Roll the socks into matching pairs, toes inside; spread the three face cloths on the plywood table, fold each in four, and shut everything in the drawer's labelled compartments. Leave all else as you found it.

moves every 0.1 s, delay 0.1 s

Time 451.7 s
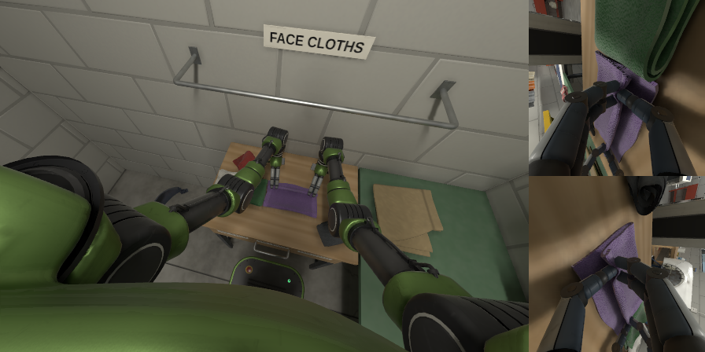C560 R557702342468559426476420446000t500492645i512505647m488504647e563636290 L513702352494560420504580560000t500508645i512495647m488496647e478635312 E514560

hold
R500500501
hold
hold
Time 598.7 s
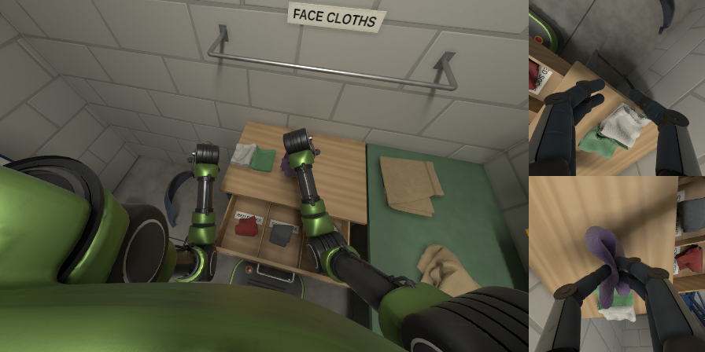C560 R535668369502600506462507408004t500485645i512505647m488506647e547645272 L441680373494599515461483590034t500526646i512475647m488475647e450654265 E514560

R523496485499502500500
R529495481498502501500
R532496478498502501500
R533497477498502501500
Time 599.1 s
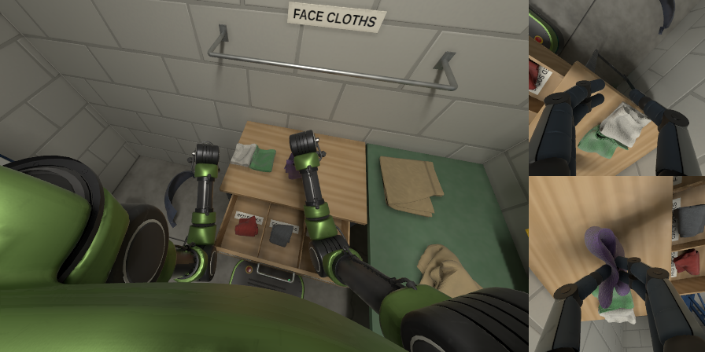C560 R541667366502600505460506408004t500485645i512505647m488506647e550646269 L441680373494599515461483590034t500526646i512475647m488475647e450654265 E514560

R532498476498503501500
R532498476498503501500
R531498475498503501500
R531498474498502500500
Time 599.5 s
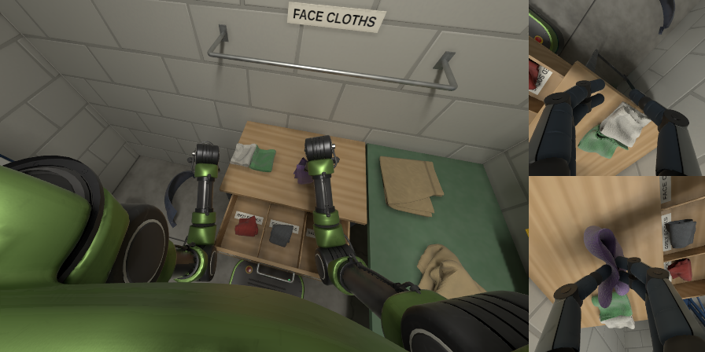C560 R551666358501600503458503409004t500485645i512505647m488506647e553649263 L441680373494599515461483590034t500526646i512475647m488475647e450654265 E514560

R530499473498502500500
R529500473498502500500
R530501472
R532502470499502500500
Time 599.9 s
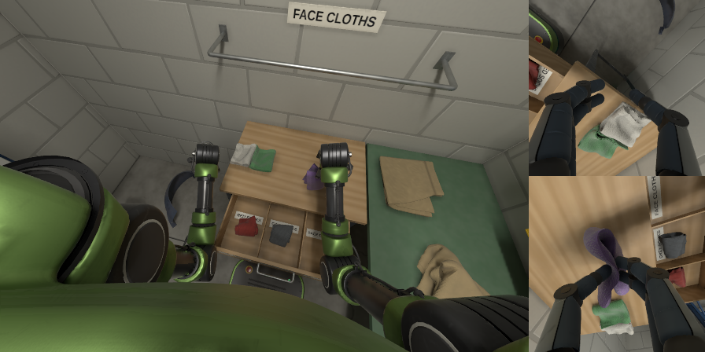C560 R561666350500600501456501410004t500485645i512505647m488506647e556651257 L441680373494599515461483590034t500526646i512475647m488475647e450654265 E514560

R532503468
R530504467500502500500
R525505468500502500500
R520506470
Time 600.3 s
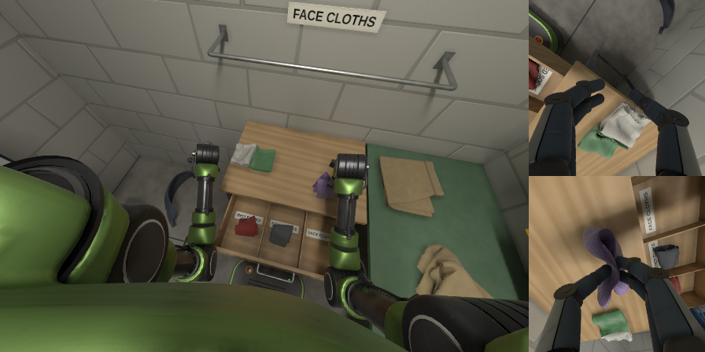C560 R570667341500600500454500411004t500485645i512505647m488506647e558653248 L441680373494599515461483590034t500526646i512475647m488475647e450654266 E514560

R512508472501501499500
R506511473502501498500
R501515474503500497500
R499519474504500497500
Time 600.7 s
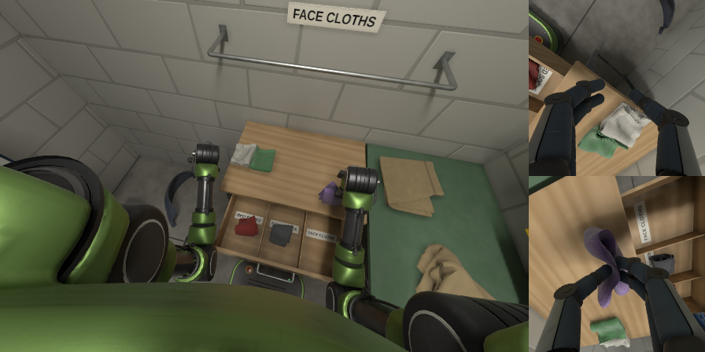C561 R574673325500600501453501412004t500485645i512505647m488506647e555657233 L438683368493599515460483590034t500526646i512475647m488475647e448657260 E514560

R498522475505499497500
R497524477505499498500
R497524480505499498500
R497524484505499498500
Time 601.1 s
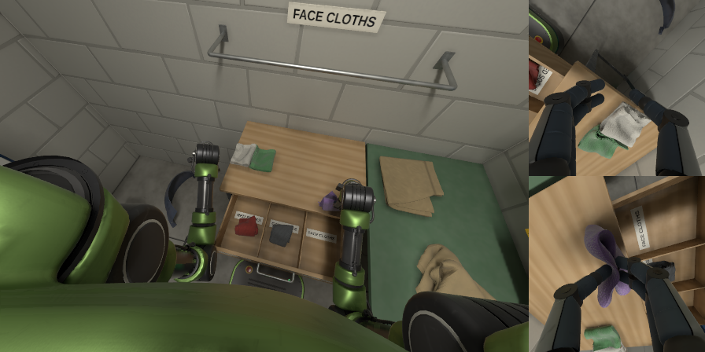C560 R574679318503600505453506412004t500485645i512505647m488506647e554656218 L439683368494599515460483590034t500526646i512475647m488475647e448657261 E514560

R497523487506499497500
R497522489506498497500
R497522490506498497500
R498521491506498497500
